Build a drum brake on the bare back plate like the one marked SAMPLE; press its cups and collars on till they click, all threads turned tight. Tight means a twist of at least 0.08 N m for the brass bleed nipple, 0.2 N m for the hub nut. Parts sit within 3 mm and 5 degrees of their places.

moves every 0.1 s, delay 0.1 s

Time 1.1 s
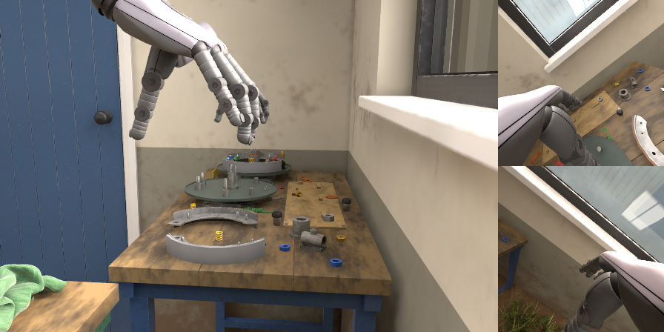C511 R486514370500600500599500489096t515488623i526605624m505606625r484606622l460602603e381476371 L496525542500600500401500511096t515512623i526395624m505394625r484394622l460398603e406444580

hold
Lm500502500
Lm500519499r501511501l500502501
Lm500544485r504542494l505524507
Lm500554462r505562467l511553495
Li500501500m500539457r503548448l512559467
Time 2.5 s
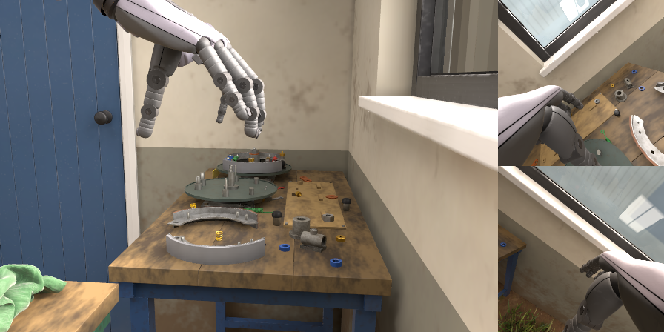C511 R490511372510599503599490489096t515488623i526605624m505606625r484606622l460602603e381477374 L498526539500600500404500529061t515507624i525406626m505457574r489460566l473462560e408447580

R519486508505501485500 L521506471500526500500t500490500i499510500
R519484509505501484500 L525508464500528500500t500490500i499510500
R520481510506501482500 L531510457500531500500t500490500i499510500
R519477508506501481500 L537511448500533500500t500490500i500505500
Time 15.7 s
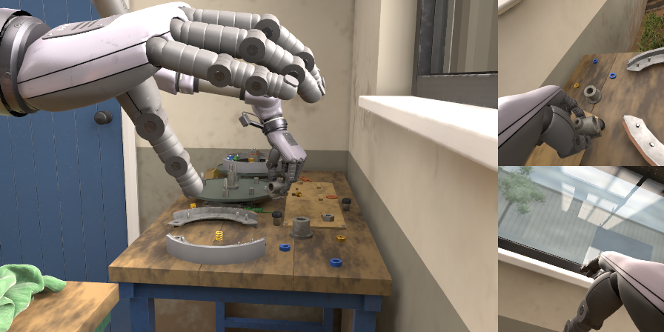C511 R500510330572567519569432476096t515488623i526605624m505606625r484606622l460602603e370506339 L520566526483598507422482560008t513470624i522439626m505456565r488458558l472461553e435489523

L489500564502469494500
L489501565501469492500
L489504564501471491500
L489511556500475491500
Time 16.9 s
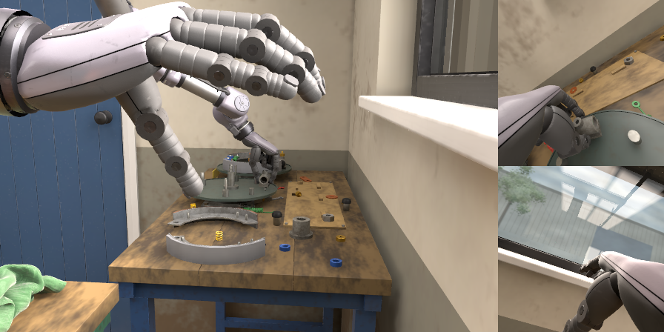C511 R500510330572567519569432476096t515488623i526605624m505606625r484606622l460602603e370506339 L513571571500600500400500490008t513470624i522439626m505455563r488457556l472460551e431481530

L500502500497495496500
L500504499497494495500
L500504500498496496500t506478493
L500505500499498497500
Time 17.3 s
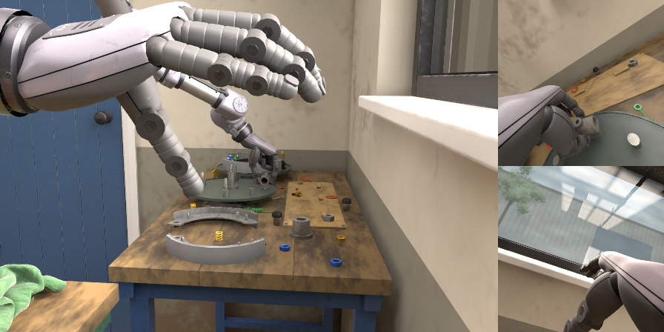C511 R500510330572567519569432476096t515488623i526605624m505606625r484606622l460602603e370506339 L513572570505600497401504484008t513470624i522439626m505455563r488457556l472460551e431482530

L500504500
L500504499
hold
hold
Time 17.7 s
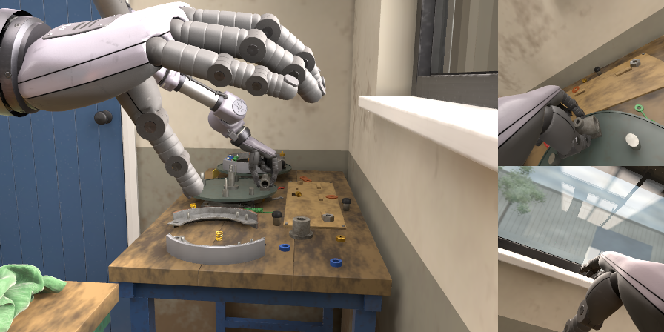C511 R500510330572567519569432476096t515488623i526605624m505606625r484606622l460602603e370506339 L513574570507600497402506483009t514470624i522439626m505455563r488457556l472460551e431483529

hold
Lt503488497i499512496
Lt500501500i500501500
Li500499500
L500501500
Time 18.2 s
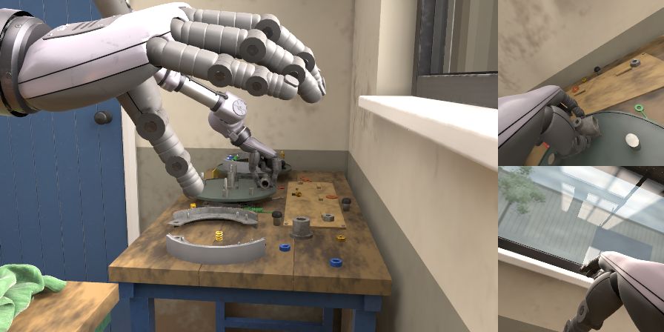C511 R500510330572567519569432476096t515488623i526605624m505606625r484606622l460602603e370506339 L513574570507600497402506483011t513472624i522437626m505455563r488457556l472460551e431483529

Lt501500500i500500499
Lt501501500i500499500
Lt501505500i501495500m500500501
Lt501506500i501493500m500501505r500502504l500501504
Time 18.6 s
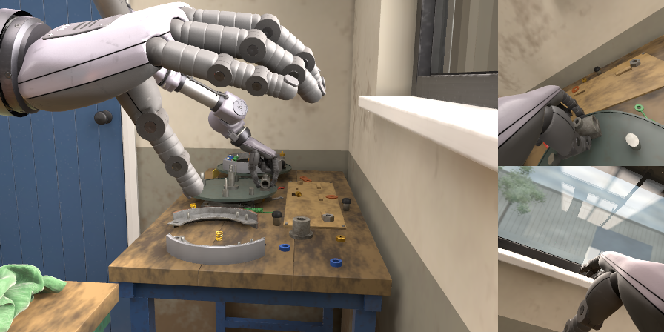C511 R500510330572567519569432476096t515488623i526605624m505606625r484606622l460602603e370506339 L513574570507600497402506483013t514473624i522436626m505455563r488457556l472460551e432483529

Lt501505500i500496500m500500506r500503506l501503505
Lt501500500m500500506r500503507l501502506
Lm500501505r500501506l500501504
Lm500501504l500500503
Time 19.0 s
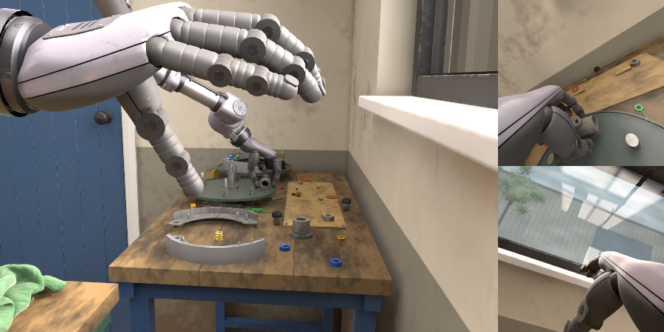C511 R500510330572567519569432476096t515488623i526605624m505606625r484606622l460602603e370506339 L513574570507600497402506483020t515477624i522431626m505455570r489460563l473462557e432483529

Lt500499500m500501503l500500502
hold
L500492500m500500501r500500501
L499479501
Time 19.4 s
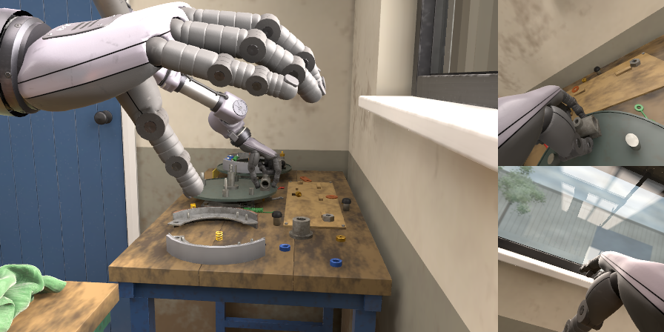C511 R500510330572567519569432476096t515488623i526605624m505606625r484606622l460602603e370506339 L513573570507600497402506483018t515476624i522431626m505456574r489460566l473462559e431482529

L499477501
L500487500
hold
hold
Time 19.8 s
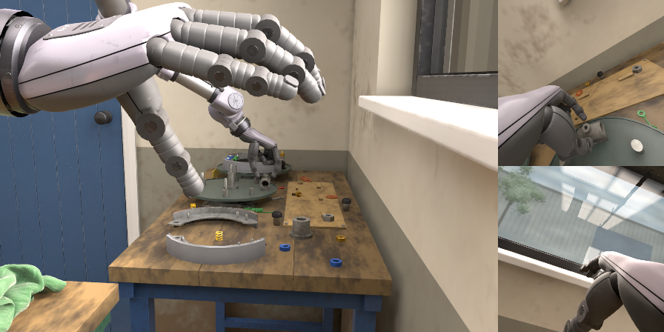C511 R500510330572567519569432476096t515488623i526605624m505606625r484606622l460602603e370506339 L513567571507600497402506483018t515476624i522431626m505456574r489460566l473462559e428476533

L500500500
L505495494500499501500t500497500i500503500
L514486482501498503500t500495499i499507498r500500499
L521488473502497504500t499500500i500502500r500499500
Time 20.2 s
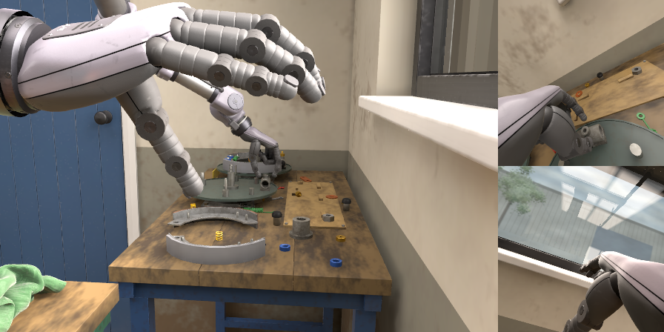C511 R500510330572567519569432476096t515488623i526605624m505606625r484606622l460602603e370506339 L515565567505600497402504482013t515474624i522434625m505456574r489460566l473462559e427476533

L523507471502497505500t500499500i500502500r500499500
L519519475502497504500t502484496i499516495m500500498r500500498l500500499
L511515485t500501500i500499500m500500501r500501500l500500501
Lt500504501m500500501
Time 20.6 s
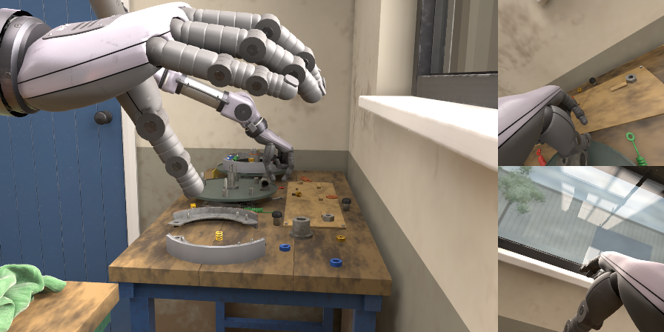C511 R500510329572567518569432476096t515488623i526605624m505606625r484606622l460602603e370506339 L523568558499600500402499479000t516465622i521444623m505456573r489460565l473462559e430487526

L499500502500500500500t499508502r500500501l500500501
hold
B501503500
B506514499
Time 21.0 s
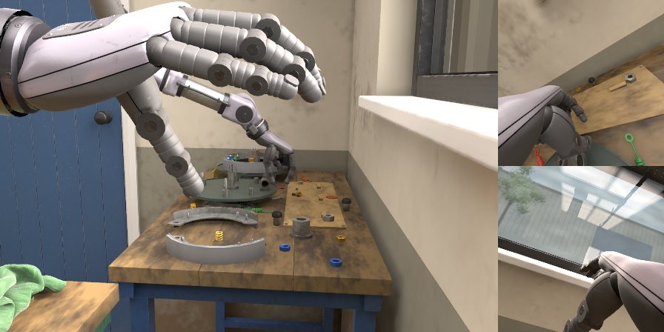C511 R500510330572567519569432476096t515488623i526605624m505606625r484606622l460602603e370506340 L522569558499600500402499478013t515473624i522434625m505456574r489460566l473462560e430487526

B513529499
B519542498
B522548498
B521546498
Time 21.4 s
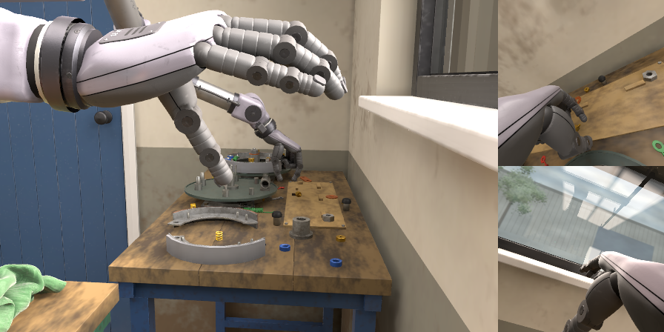C511 R508510344572567518569432475096t515488623i526605624m505606625r484606622l460602603e378506354 L532568572500600500402500479013t515473624i522434625m505456574r489460566l473462560e439487540

B517537499
B511524499
hold
hold
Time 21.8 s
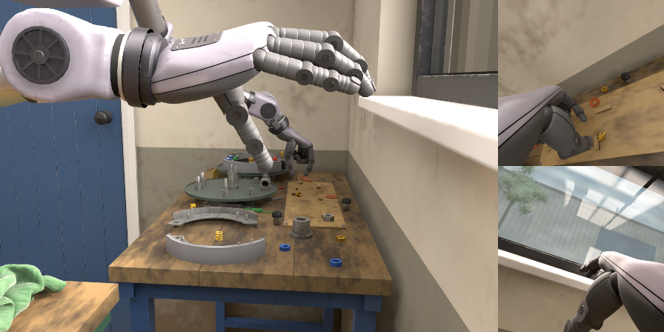C511 R515510355572567518569432475096t515488623i526605624m505606625r484606622l460602603e384506365 L539568583500600500402500479013t515473624i522434625m505456574r489460566l473462560e445487551

L498502497
hold
hold
hold
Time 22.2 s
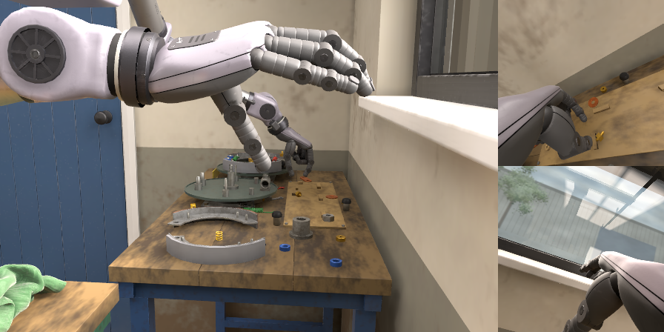C511 R514510354572567518569432475096t515488623i526605624m505606625r484606622l460602603e384506364 L538568582499600500402499479013t515473624i522434625m505456574r489460566l473462560e445487550

hold
hold
L502500490506497502500
L505500479513493503500
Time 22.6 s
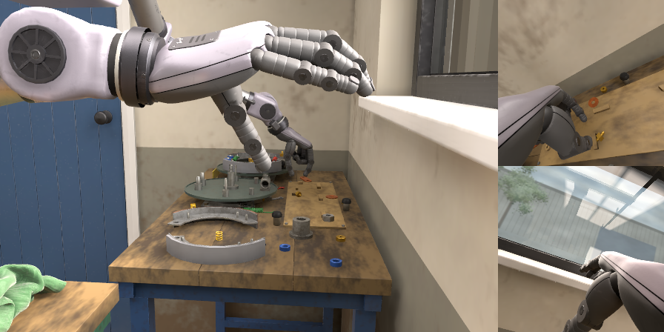C511 R514510354572567518569432475096t515488623i526605624m505606625r484606622l460602603e384506364 L538568581498600503402499478013t515473624i522434625m505456574r489460566l473462560e444488549

L507500469517490503500
L511499458520489503500
L514498447521488504500
L516499441521488504500
